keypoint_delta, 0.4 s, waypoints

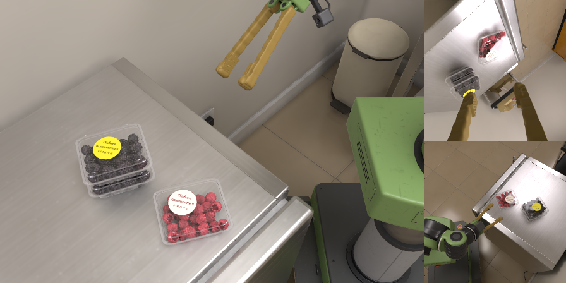R 35 502 511, -57 54 -62, 46 -42 -79, 60. Camera 715, -1 80 60, 100 1 0

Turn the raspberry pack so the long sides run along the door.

R419561360495516576480560554
